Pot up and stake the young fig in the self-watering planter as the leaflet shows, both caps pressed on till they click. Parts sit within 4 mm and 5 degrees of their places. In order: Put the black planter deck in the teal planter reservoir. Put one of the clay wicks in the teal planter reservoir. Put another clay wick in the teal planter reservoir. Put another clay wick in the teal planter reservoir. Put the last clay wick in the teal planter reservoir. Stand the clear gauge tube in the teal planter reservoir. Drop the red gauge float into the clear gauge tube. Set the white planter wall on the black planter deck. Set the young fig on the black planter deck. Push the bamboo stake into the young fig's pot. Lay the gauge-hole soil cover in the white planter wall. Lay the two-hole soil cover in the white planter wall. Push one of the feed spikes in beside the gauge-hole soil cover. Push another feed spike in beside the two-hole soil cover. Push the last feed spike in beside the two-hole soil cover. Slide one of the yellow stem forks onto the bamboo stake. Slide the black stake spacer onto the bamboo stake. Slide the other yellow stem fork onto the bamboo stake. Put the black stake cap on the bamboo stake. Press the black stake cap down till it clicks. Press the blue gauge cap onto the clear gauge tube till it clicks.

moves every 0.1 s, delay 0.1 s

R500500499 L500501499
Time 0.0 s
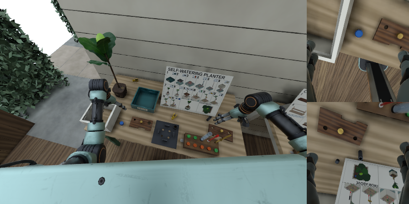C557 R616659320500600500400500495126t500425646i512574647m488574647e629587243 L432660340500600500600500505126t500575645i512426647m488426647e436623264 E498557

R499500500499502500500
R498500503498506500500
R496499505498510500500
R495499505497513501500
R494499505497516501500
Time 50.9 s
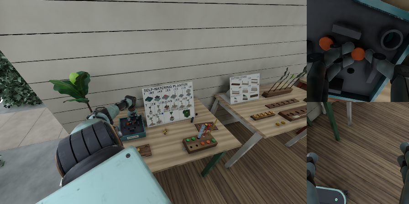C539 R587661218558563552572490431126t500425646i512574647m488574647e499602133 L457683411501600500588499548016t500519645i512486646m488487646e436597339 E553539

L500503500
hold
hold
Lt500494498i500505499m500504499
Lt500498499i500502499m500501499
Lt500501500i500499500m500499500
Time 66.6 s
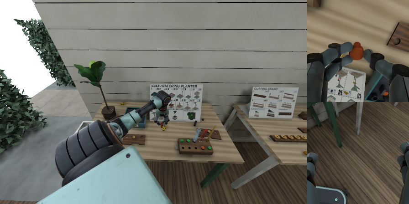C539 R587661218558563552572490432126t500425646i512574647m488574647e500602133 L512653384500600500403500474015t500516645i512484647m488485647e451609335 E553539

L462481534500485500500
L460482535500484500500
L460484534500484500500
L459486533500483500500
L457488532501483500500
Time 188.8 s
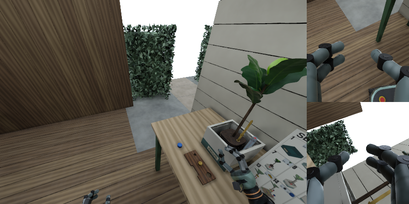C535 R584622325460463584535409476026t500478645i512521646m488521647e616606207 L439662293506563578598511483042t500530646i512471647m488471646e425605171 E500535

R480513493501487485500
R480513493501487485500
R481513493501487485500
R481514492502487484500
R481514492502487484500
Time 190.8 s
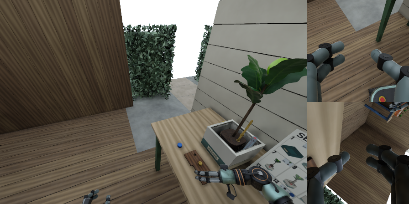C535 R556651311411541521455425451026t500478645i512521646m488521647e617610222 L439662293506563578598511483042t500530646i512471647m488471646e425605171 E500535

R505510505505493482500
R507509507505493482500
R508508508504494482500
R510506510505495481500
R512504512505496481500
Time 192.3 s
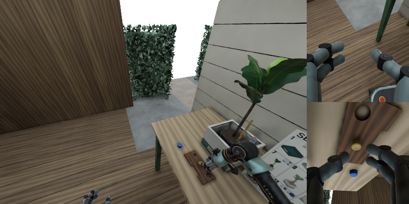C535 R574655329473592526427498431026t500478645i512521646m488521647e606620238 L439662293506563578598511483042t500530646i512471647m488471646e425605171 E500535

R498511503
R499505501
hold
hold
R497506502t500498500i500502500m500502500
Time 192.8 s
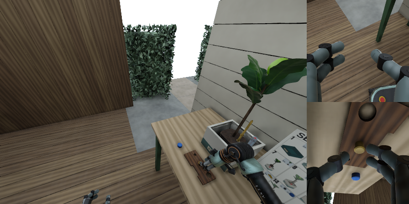C535 R574659330475593527427500432026t500478645i512521646m488521647e602623238 L439662293506563578598511483042t500530646i512471647m488471646e425605171 E500535

R495511505
R495515506t500499500
R495515506
R496513504
R497510503
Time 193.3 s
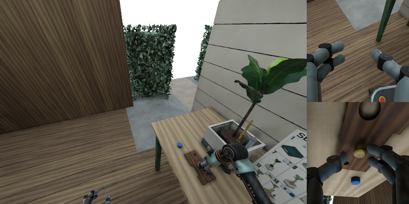C535 R571664333474593527427500432029t500476645i512523646m488523647e596627240 L439662292506563578598511483042t500530646i512471647m488471646e425605171 E500535

R499506501
hold
hold
Rt500504500i500496500m500495500
Rt500505500
Rt500505500i500496500m500495500
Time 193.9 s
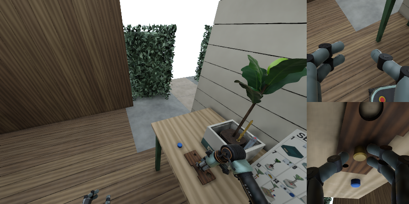C535 R571666333475593527427500432026t500478645i512521646m488521647e594628240 L439662293506563578598511483042t500530646i512471647m488471646e425605171 E500535

Rt500505500i500495500m500494500
Rt500505500m500494500
Rt500505500i500496500m500494500
Rt500501500i500495500m500499499
Rt500504498i500497499m500495498
Rt500513494i500491496m500489495
Rt500521490i500485494m500483493
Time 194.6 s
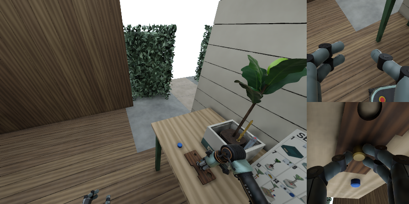C535 R571666333475593527427500432014t500484646i512515647m488514647e594628240 L439662293506563578598511483042t500530646i512471647m488471646e425605171 E500535

Rt500518492i500488495m500487495
R499501500t500516493i500489496
hold
hold
hold
R500495500
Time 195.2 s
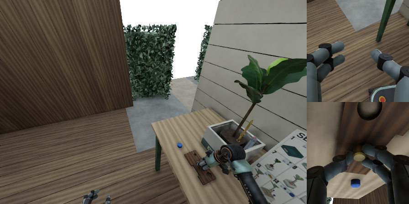C535 R571666333475593527427500432011t500486645i512515646m488513646e593628240 L439662292506563578598511483042t500530646i512471647m488471646e425605171 E500535

R500490500
R500485500
R500482499
R500480499t500517492i500487495m500486495
R500481500t500520491i500485494m500485494
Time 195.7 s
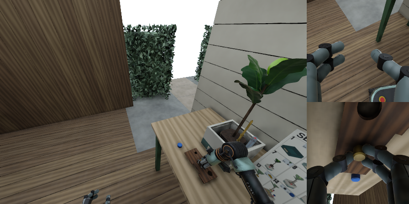C535 R571660333475593528427500432011t500486645i512515646m488513646e596627241 L439662292506563578598511483042t500530646i512471647m488471646e425605171 E500535

R500488500t500522489i500483493m500483493
R500496500
hold
hold
R500499499 L500499500
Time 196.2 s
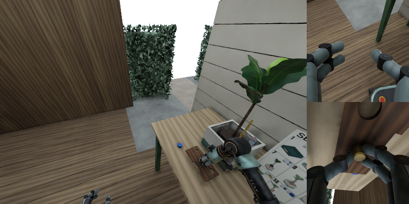C535 R571655333475593527427500432010t500486645i512515646m488513646e598625243 L439662292506563578598511483042t500530646i512471647m488471646e425605171 E500535

R500494500e501492500 L500494500e500493500
R500486500e500484500 L500486500e500484500
R500479500e500478500 L500479499e500477500
R499474499e502476501 L500475499e498476499
R499473499e503476502 L500473499e497476499
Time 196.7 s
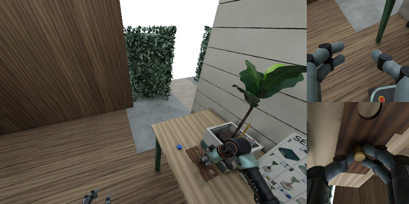C535 R571655333475593527427500432010t500486645i512515646m488513646e598626243 L439662292506563578598511483042t500530646i512471647m488471646e425606171 E500535

R500476500e502477501 L499477500e498478500
R500480500e501478500 L499480500e500479500
R500481500e500479500 L500481500e500479500
R500480500e500478500 L500480500e501478500
R500479500e501477500 L500480499e501478500
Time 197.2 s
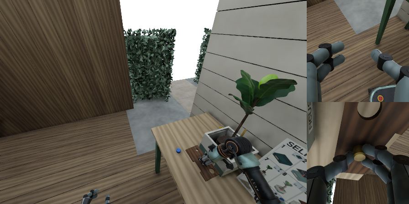C535 R571653333475593527427500432010t500486645i512515646m488513646e599626243 L439661293506563578598511483042t500530646i512471647m488471646e424605171 E500535

R500479499e501478500 L500480499e501478500
R500484499e499480498 L500484499e502480500
R500492499e498486498 L500491500e502486501
hold
R499500500
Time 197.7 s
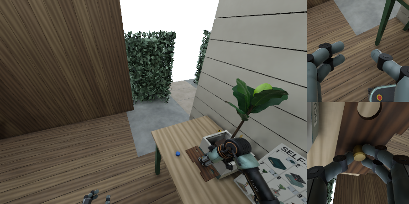C535 R571655333475593527427500432010t500486645i512515646m488513646e598625243 L439663292506563577598511483042t500530646i512471647m488471646e425605171 E500535

hold
hold
R502500499500499500500
R511499498499497499500
R522497495497494497500
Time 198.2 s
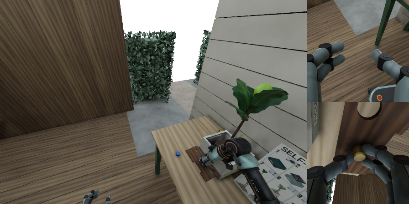C535 R572655333474593527427500431010t500486645i512515646m488513646e598625243 L439662293506563578598511483042t500530646i512471647m488471646e426605171 E500535

R531492491496491496500
R536486486495489495500
R539478484495487494500
R540470483494485494500
R539464485494486494500
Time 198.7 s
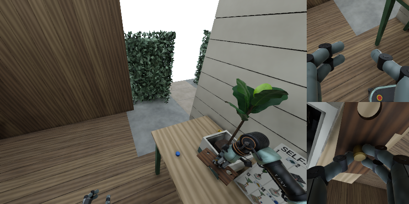C535 R589647327479597515442500419010t500486645i512515646m488513646e615612243 L439662293506563578598511483042t500530646i512471647m488471646e425605171 E500535

R537460488495487494500
R535457492496489494500
R532456494497491495500
R531453498499492495500
R530452501501494495500
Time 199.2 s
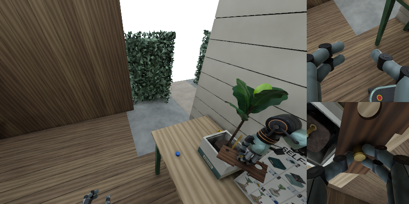C535 R608626322487599504459499409010t500487645i512515646m488513646e632586244 L439662292506563578598511483042t500530646i512471647m488471646e425605171 E500535

R530452504502496496500
R529453506504498496500
R530455510506500497500
R532456512507502498500
R533460515509504500500t500520490i500482492
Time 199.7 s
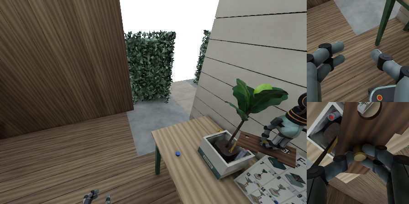C535 R624600326493599511464508407010t500487645i512515646m488513646e637568244 L439662293506563578598511483042t500530646i512471647m488471646e425605171 E500535

R535464519511506501500
R537470522512508503500
R536479525512510505500
R531491527510511506500
R527501529508511507500
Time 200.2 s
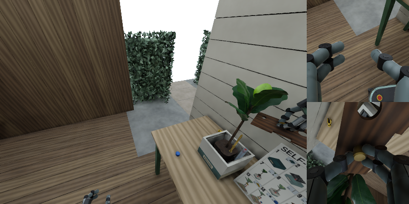C535 R643584337490595531451522416010t500486645i512515646m488513646e636570252 L439662293506563578598511483042t500530646i512471647m488471646e425605171 E500535

R520514531505510507500
R515525533503510508500
R507536533501509508500
R501543532499509508500
R495550528497508507500
